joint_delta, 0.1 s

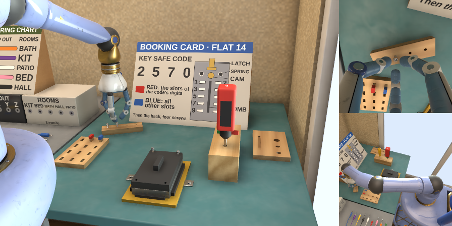R joints -27 79 -56 64 63 66 83, 652 16 817, -1 0 -100, -35 -94 1, 18, tips 0 -17 146, 15 8 147, -15 9 146. Torso joints 583. Base. Camera -249 -402 1197, 90 23 -36, 24 -97 -4

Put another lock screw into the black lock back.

R501501503502503494496499t500500500i500500500m500500500
